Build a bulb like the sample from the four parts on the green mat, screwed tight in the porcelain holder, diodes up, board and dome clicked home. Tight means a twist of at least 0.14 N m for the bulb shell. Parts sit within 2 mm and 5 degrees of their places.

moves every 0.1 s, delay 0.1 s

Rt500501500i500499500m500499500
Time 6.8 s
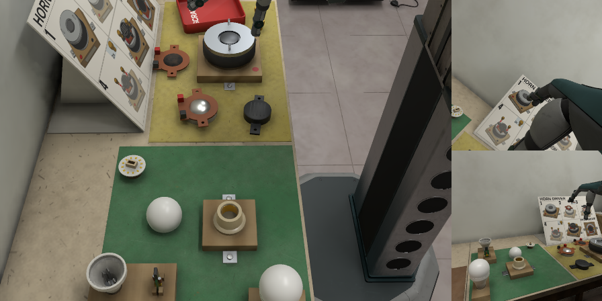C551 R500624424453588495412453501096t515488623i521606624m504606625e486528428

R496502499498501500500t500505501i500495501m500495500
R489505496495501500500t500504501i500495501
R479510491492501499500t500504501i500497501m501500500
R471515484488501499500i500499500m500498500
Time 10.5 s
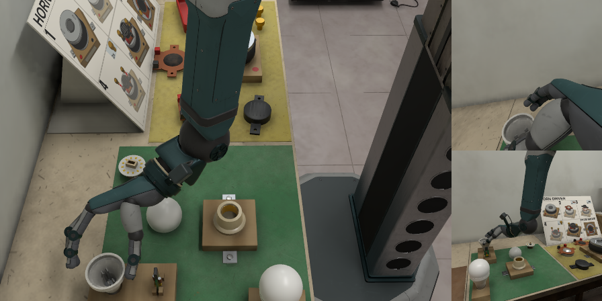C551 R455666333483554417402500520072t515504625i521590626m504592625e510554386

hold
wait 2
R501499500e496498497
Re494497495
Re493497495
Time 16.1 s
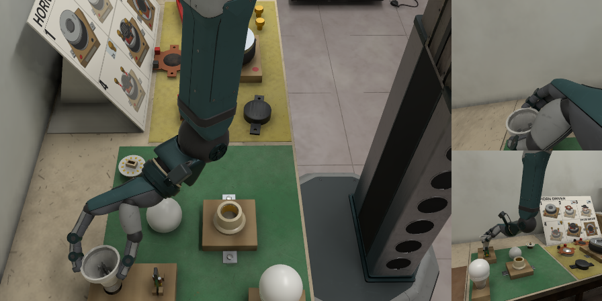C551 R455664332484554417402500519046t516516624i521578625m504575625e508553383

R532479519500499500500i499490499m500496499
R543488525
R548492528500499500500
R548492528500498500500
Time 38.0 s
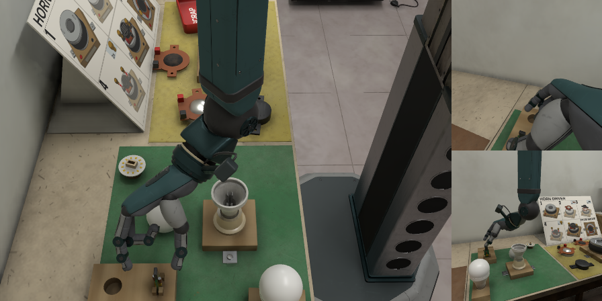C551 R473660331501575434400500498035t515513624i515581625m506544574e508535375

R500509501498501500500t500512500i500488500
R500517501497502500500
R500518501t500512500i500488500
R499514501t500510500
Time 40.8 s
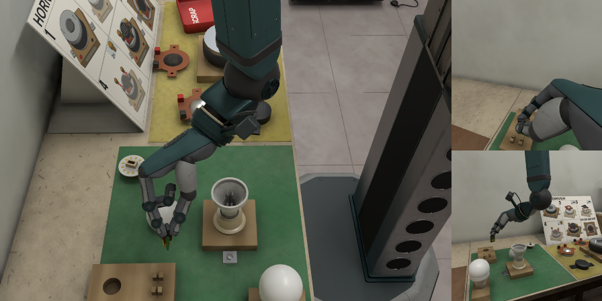C551 R481647341499574432400500501000t514540624i519554626m506544566e506525375

R542488541
R538499537499501500500
R531509530499501499500t504514495i503485494m500501498
R519517517500501499500
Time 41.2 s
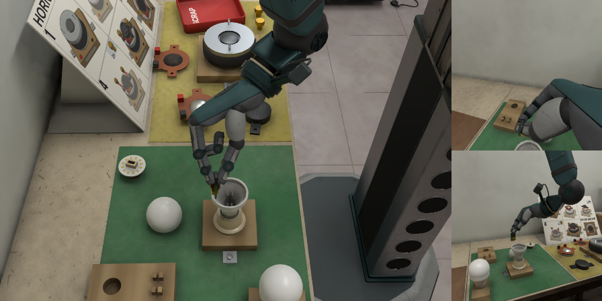C551 R497643358498574432400500503000t514539624i516553625m506544564e505522376

R507519506
R502512501
R501504500
hold
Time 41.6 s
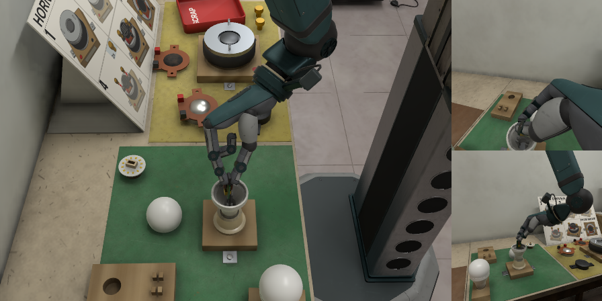C551 R501649361498574432400500504000t515539624i517554625m506545563e506530377

R500500500
hold
R499503501498503496500
R499506502497506492500t505514495
R499508501498505494500
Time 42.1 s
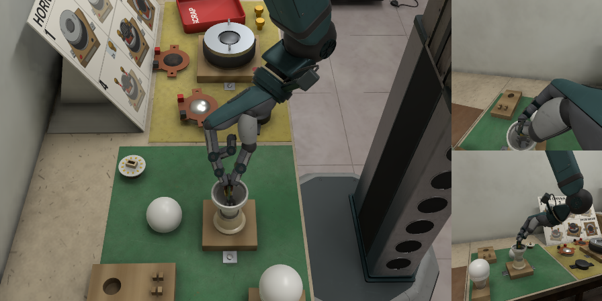C551 R501650361499573431400505507000t515539624i518554625m506545563e506531377

R499508500
R500509500500500499500
R501510500
R501510500
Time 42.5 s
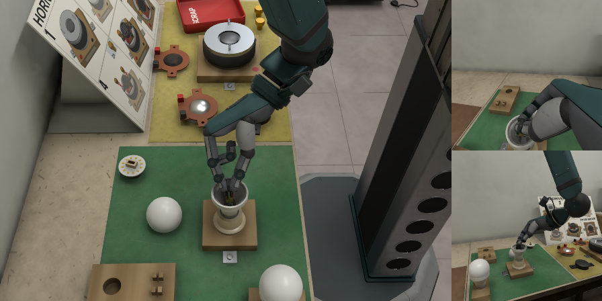C551 R500654361500572430401509510000t516539624i518553625m506545563e506533377

R501511499
R500513498
R500512499t498516494
R500514499
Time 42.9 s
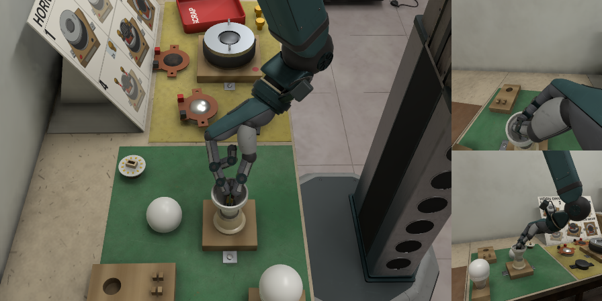C551 R501656360499571430401508509000t520537625i518551625m506545562e506535377

R499515499
hold
hold
hold
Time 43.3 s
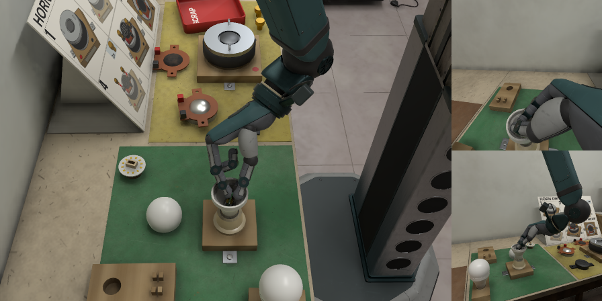C551 R501658360499571429401509509000t522535625i518549624m506545562e507537377

R499506501
R499502501
R499497500
R499492500
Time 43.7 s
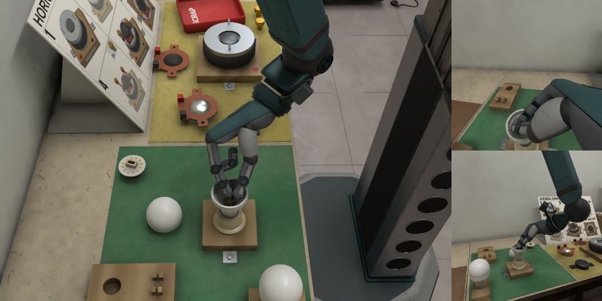C551 R501657360500571430401509509000t520536625i518550624m506545562e507536377

R499487500
R499485501t498511496i501491496
R499486500t498507498i500495498
R500488500
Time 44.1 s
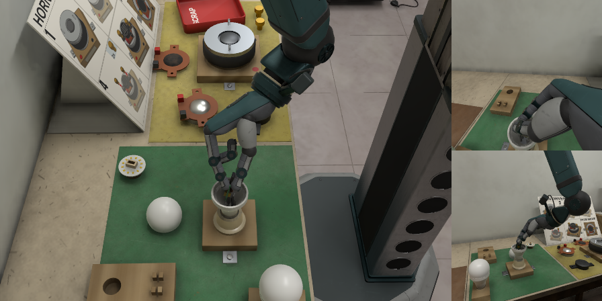C551 R501652360500572430401509509000t519537625i517552625m506545562e506531377

R501492500i501493498m500500501
hold
hold
hold
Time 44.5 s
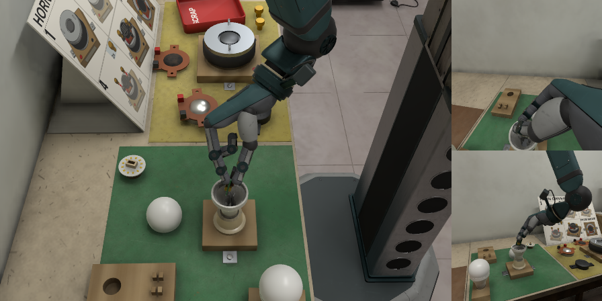C551 R501649360500572430401509509000t518537625i517552625m506545563e505528376

R498502498504501494500
R497503497508502487500
R497504498509503484500t501508498i501492497
R497504499509503485500t501510497i501490496
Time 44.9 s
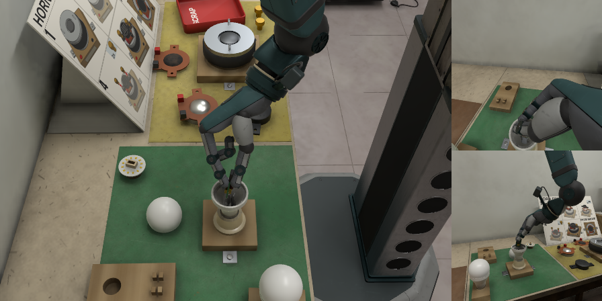C551 R500650360508576436403521512000t518537625i517552625m506545563e505523376

R498502499506502491500t501511496i502489495
R499500500t501513496i502487495m500500499
Rt501511496i502489495
Rt500507498i501493497
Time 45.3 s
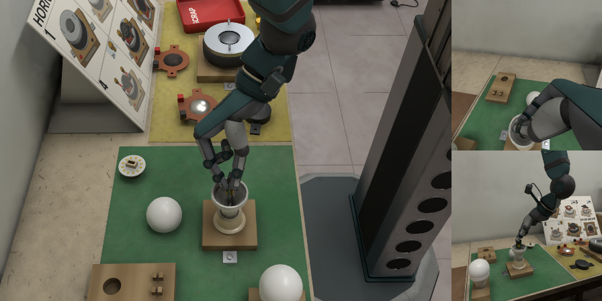C551 R500651359515579440406530517000t519537625i517552625m506545563e505517376

hold
R500503501m500500501
R500505502
R500506502
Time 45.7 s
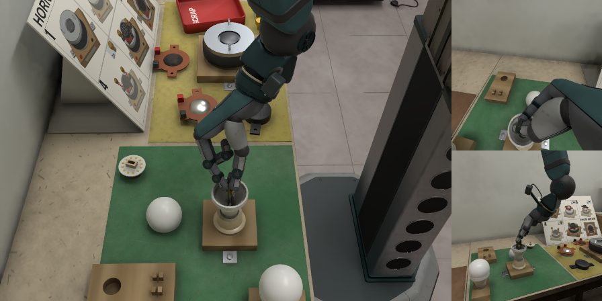C551 R500652360515579441406530517000t519537625i517552625m506545563e505517376

R499506501
hold
R500501500
hold
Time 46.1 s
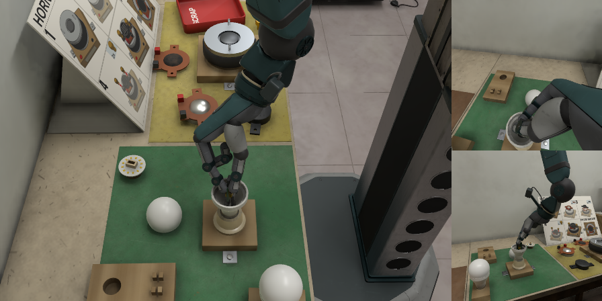C551 R500654360515579441406530517000t519537625i517552625m506545563e505519376

hold
R501503500
R501505500
R500506500
R500507500
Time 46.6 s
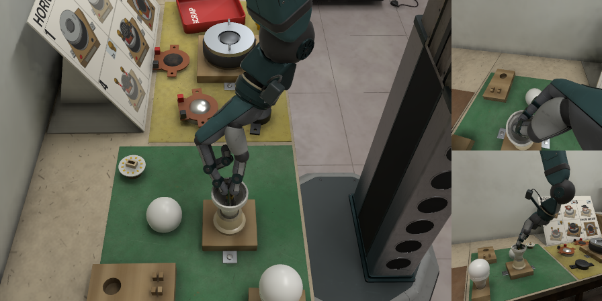C551 R500655360515579441406530517000t519537625i517552625m506545563e505520376

R501508500
R501507499
hold
R500501500
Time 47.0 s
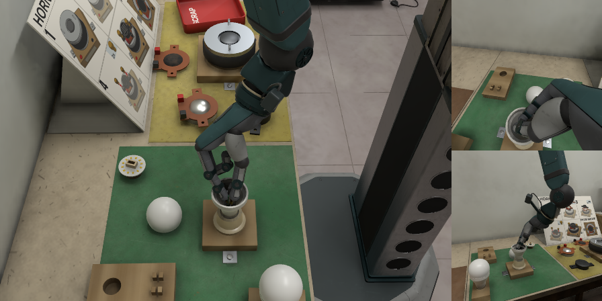C551 R500658360515579441406530517000t519537625i517552625m506545564e505524376

hold
hold
Rt500505498i500494498
Rt500502499i500498499
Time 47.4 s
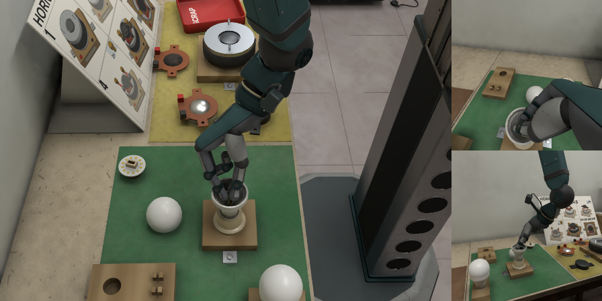C551 R500658360515579441406530517000t519537625i517552625m506545564e505524376

Rt500499500i500501500
Rt500497500i500503500
Rt500495500i500505500
hold
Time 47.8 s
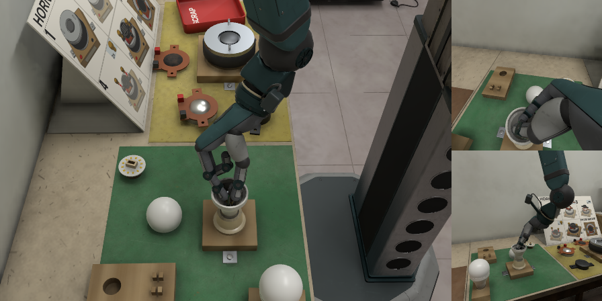C551 R500658360515579441406530517000t518534625i517553625m506545564e505524376

Rt500498500i499506501
Ri499507501
Ri499508502
Ri499509502
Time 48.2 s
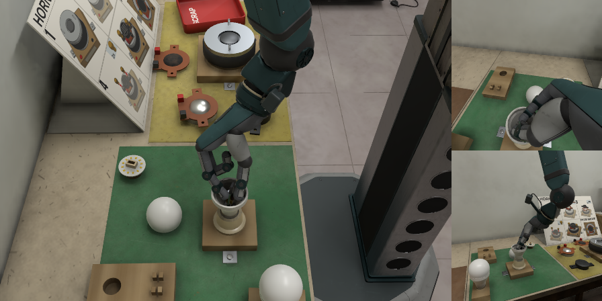C551 R500658360515579441406530516003t518531625i517553624m506545564e505524376

R499498500i499510502
R499490500i499510502
R499481499500498501500i499510502
R500478498504488509500i499504501m500500502
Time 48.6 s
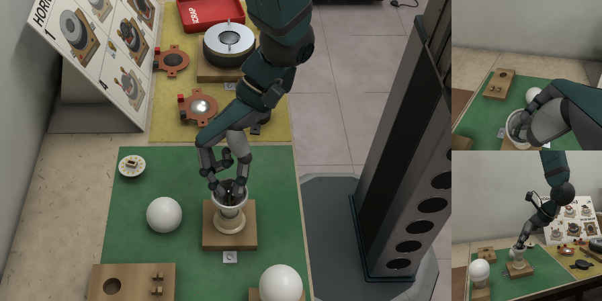C551 R500655360515579441406530516007t518531625i516561625m506545564e505522376

R501481498508477518500t498501500i499499500m500501504
R502487498512469525500m500499506
R503492497514466530500t498501500m500500504
R504495497515465532500i500499500m500498505
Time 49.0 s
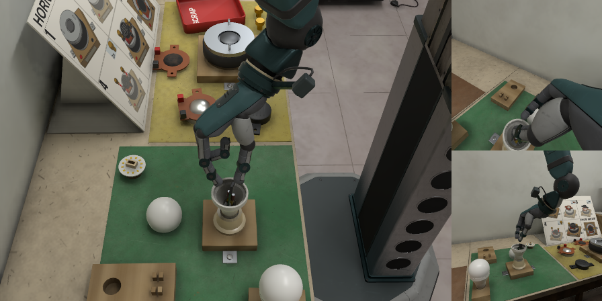C551 R500648360508590458402500482007t517532625i516562625m507544568e505517376

R505496497516468532500t499501500i500499500m500499504
R505497498513474527500m500499504
R505499499510482520500
R503500500505490511500
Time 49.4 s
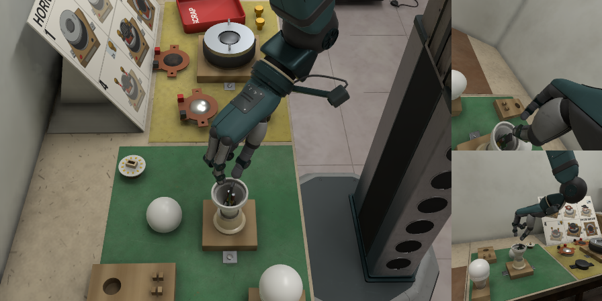C551 R501647360481595476426470440005t516533625i516561625m507543573e508521373

hold
hold
R501502498508494502500t500496500i500504500
R501504498516488504500
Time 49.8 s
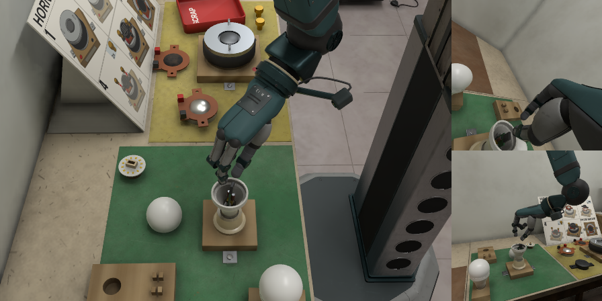C551 R501647360476595479432468433004t516533625i516561625m507543574e509523372

R501506498521484504500
R502507498523480504500
R502508498522480504500
R502510498517483503500
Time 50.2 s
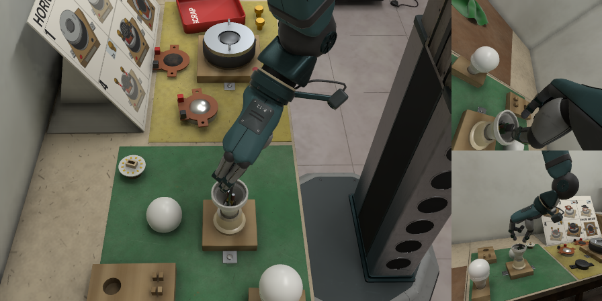C551 R502650360471596503455489411010t515529625i516565625m507543574e511517370

R501512499510490502500
R501512500504496500500
R500507500
R500502500
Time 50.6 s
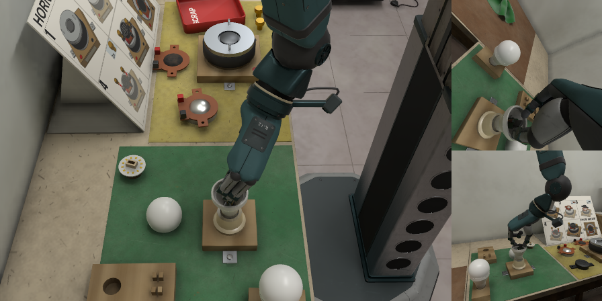C551 R502655360468594512467501406010t515529625i516565625m507543574e512517369

hold
hold
Rt500506500i500495500
R501500501
Rt500506500i500495500
